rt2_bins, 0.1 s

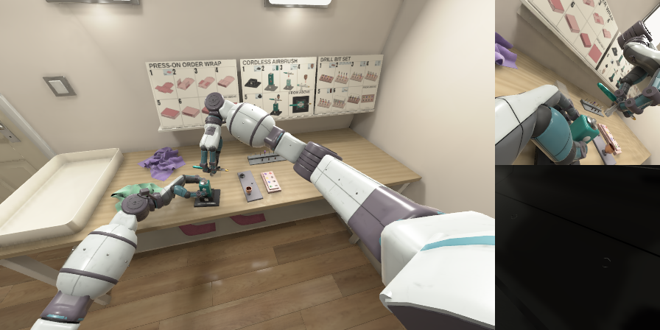R 711 -172 177, -19 17 -97, -73 64 26, 8, tips 21 43 153, 29 69 155, 6 72 154. L 725 -118 69, -44 -86 -26, -89 45 0, 31, tips 22 -32 153, 30 -84 154, 5 -84 155. Camera 207 -43 611, 67 -38 -64, -50 -87 0

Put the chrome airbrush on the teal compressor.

0 130 135 126 128 128 139 255 128 128 128 128 128 128 128 128 128 128 128 128 128 128 128 219 128 128 128 128 128 128 128 128 128
